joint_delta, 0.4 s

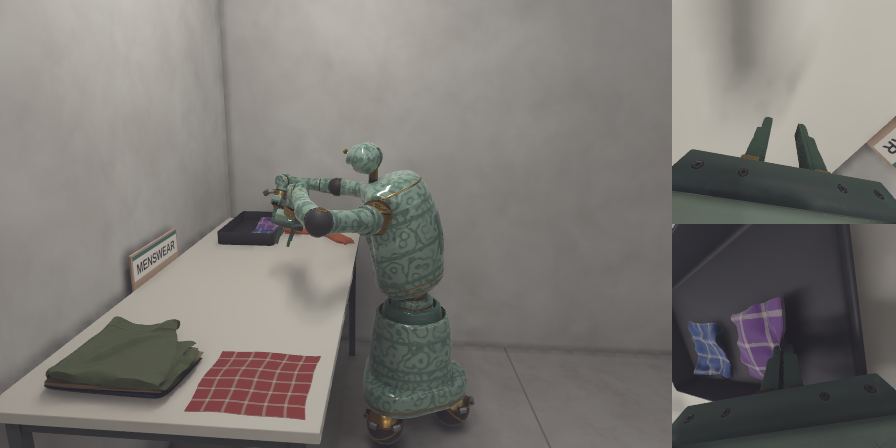R joints 107 45 -80 45 -103 100 -32, 715 -386 815, 18 42 -89, 4 -91 -42, 2. L joints 128 63 -90 132 120 -99 22, 502 222 889, 34 -13 -93, 93 23 30, 33. Torso joints 121. Base. Camera 18 2002 1436, 15 -96 -25, -99 -15 0

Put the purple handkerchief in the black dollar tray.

R497486495451506511455498 B500500500
